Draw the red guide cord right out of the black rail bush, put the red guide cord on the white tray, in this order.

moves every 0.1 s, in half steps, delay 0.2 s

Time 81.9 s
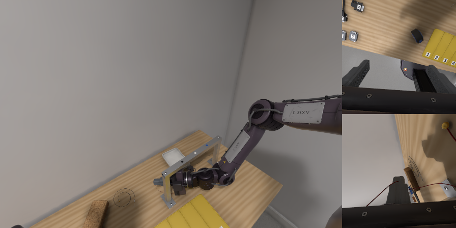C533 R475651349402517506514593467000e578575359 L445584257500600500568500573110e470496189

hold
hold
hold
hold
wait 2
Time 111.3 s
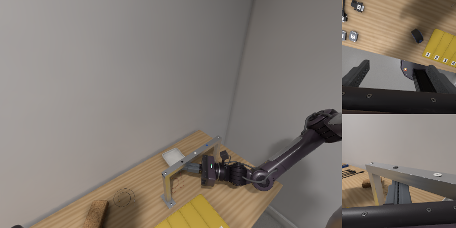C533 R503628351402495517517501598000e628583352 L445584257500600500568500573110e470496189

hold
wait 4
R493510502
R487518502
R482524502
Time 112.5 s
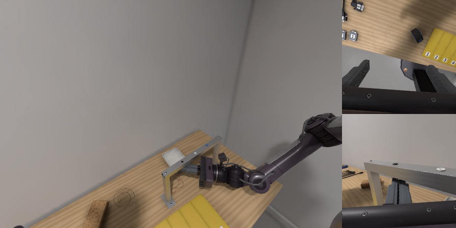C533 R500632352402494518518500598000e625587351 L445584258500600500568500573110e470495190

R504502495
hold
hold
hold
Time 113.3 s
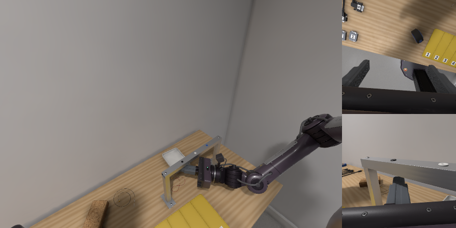C533 R500632352402494518518500598000e625587351 L445584258500600500568500573110e470496189

hold
hold
hold
hold
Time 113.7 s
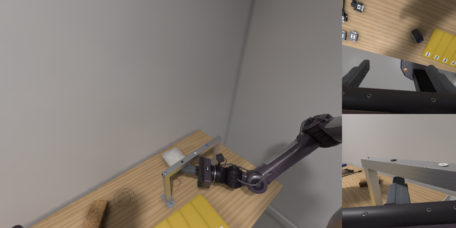C533 R500632352402494518518500598000e625587351 L445584257500600500568500573110e470496189

hold
hold
hold
hold
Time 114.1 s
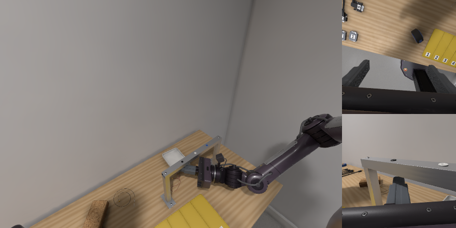C533 R500632352402494518518500598000e625587351 L445584257500600500568500573110e470496189

hold
hold
hold
hold
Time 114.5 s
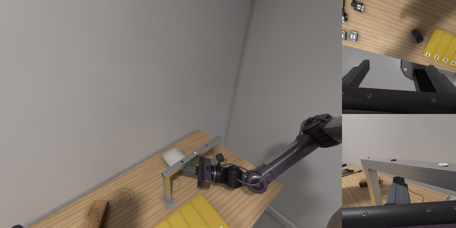C533 R500632352402494518518500598000e625587351 L445584257500600500568500573110e470496189

hold
hold
hold
hold
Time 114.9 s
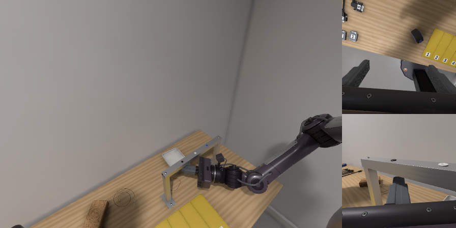C533 R500632352402494518518500598000e625587351 L445584257500600500568500573110e470496189

hold
hold
hold
hold
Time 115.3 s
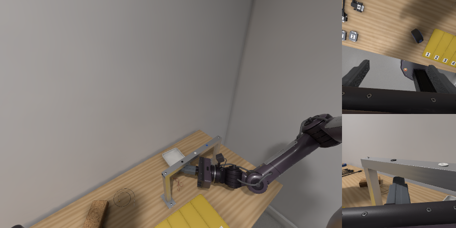C533 R500632352402494518518500598000e625587351 L445584257500600500568500573110e470496189

hold
hold
hold
hold
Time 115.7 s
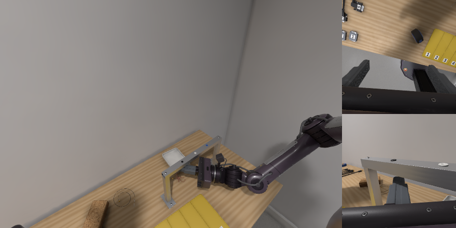C533 R500632352402494518518500598000e625587351 L445584257500600500568500573110e470496189

hold
hold
hold
hold
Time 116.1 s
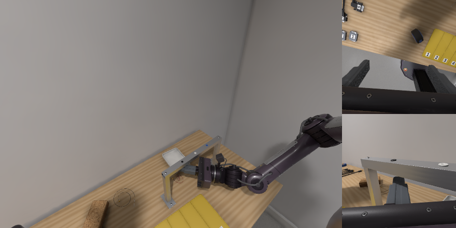C533 R500632352402494518518500598000e625587351 L445584257500600500568500573110e470496189

hold
hold
hold
hold
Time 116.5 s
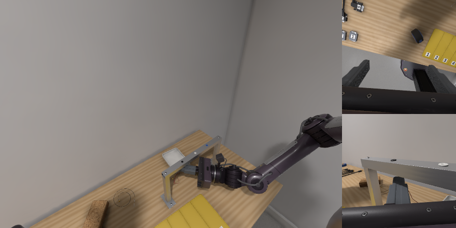C533 R500632352402494518518500598000e625587351 L445584257500600500568500573110e470496189

hold
hold
hold
hold
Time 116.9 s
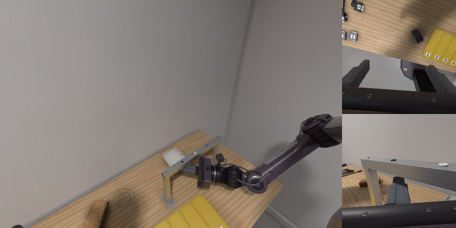C533 R500632352402494518518500598000e625587351 L445584257500600500568500573110e470496189

hold
hold
hold
hold
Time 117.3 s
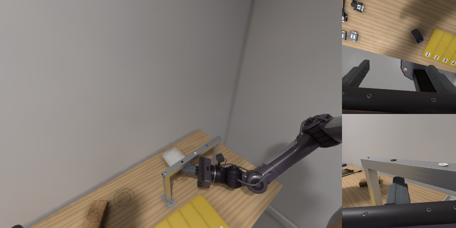C533 R500632352402494518518500598000e625587351 L445584257500600500568500573110e470496189

hold
hold
hold
hold
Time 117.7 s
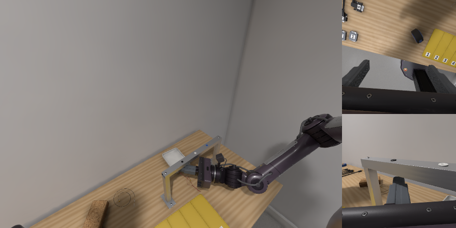C533 R500632352402494518518500598000e625587351 L445584257500600500568500573110e470496189

hold
hold
hold
hold
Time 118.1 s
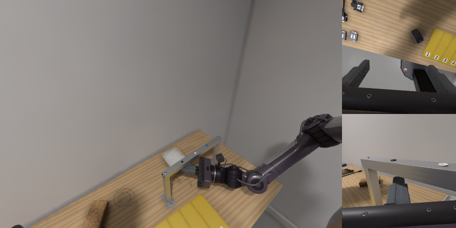C533 R500632352402494518518500598000e625587351 L445584257500600500568500573110e470496189

hold
hold
hold
hold
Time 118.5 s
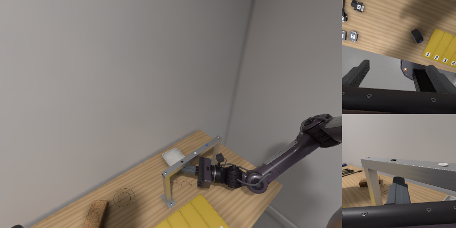C533 R500632352402494518518500598000e625587351 L445584257500600500568500573110e470496189

hold
hold
hold
hold
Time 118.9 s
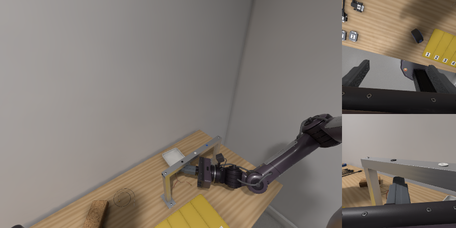C533 R500632352402494518518500598000e625587351 L445584257500600500568500573110e470496189

hold
hold
hold
hold
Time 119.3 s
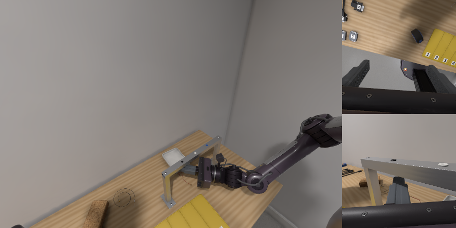C533 R500632352402494518518500598000e625587351 L445584257500600500568500573110e470496189

hold
hold
hold
hold
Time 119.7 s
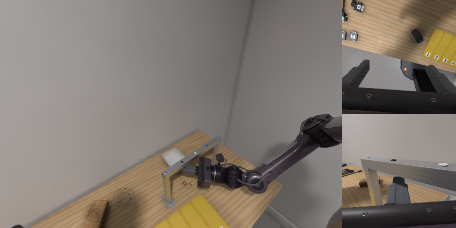C533 R500632352402494518518500598000e625587351 L445584257500600500568500573110e470496189

hold
hold
hold
hold
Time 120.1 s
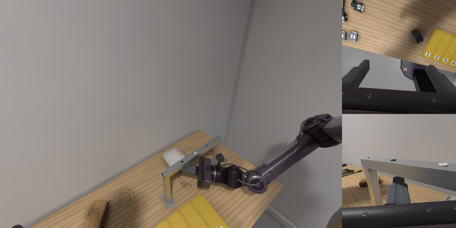C533 R500632352402494518518500598000e625587351 L445584257500600500568500573110e470496189

hold
hold
hold
hold
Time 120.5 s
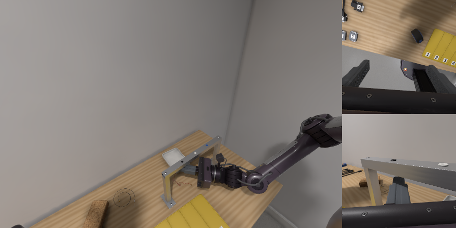C533 R500632352402494518518500598000e625587351 L445584257500600500568500573110e470496189

hold
hold
hold
R504500495
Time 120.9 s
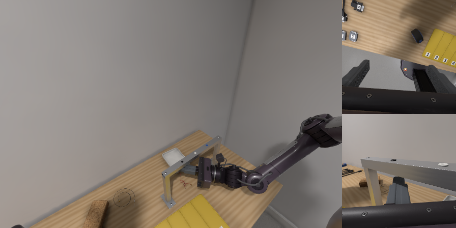C533 R500632352402494518518500598000e625587351 L445584257500600500568500573110e470496189

R506498494
R507496492
R507496492501500498516
R506498496
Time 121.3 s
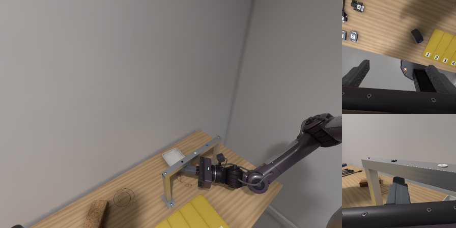C533 R501631351402495518518500598000e626586351 L445584257500600500568500573110e470496189

R503500497498500499500
hold
hold
hold
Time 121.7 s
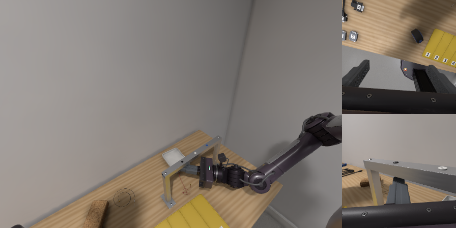C533 R502631351402495518518500598016e626586351 L445584257500600500568500573110e470496189

hold
hold
hold
hold
